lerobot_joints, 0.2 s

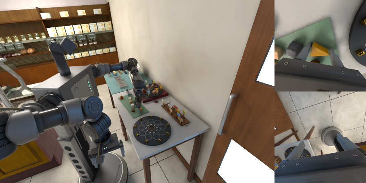R joints 135 52 -130 129 -71 18 -137, 410 -359 1142, 0 0 -100, -88 -47 0, 110. L joints 88 41 -122 110 -59 -13 -21, 441 303 884, 0 0 -100, 4 -100 0, 62. Torso joints 835. Base. Camera 628 -663 1667, -17 85 -50, 99 14 -9
{"right_j1.pos": 134.6, "right_j2.pos": 51.7, "right_j3.pos": -129.9, "right_j4.pos": 129.0, "right_j5.pos": -71.4, "right_j6.pos": 18.3, "right_j7.pos": -137.3, "right_grip.pos": 100, "left_j1.pos": 88.0, "left_j2.pos": 40.9, "left_j3.pos": -122.3, "left_j4.pos": 110.2, "left_j5.pos": -58.7, "left_j6.pos": -12.7, "left_j7.pos": -21.2, "left_grip.pos": 57, "t1.pos": 834.9, "forward.pos": 0.0, "left.pos": 0.0, "turn_left.pos": 0.0}

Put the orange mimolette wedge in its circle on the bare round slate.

{"right_j1.pos": 134.6, "right_j2.pos": 51.7, "right_j3.pos": -129.9, "right_j4.pos": 129.1, "right_j5.pos": -71.4, "right_j6.pos": 18.3, "right_j7.pos": -137.3, "right_grip.pos": 100, "left_j1.pos": 88.1, "left_j2.pos": 41.0, "left_j3.pos": -122.3, "left_j4.pos": 110.3, "left_j5.pos": -58.8, "left_j6.pos": -12.6, "left_j7.pos": -21.2, "left_grip.pos": 54, "t1.pos": 834.9, "forward.pos": -0.1, "left.pos": 0.0, "turn_left.pos": 0.0}
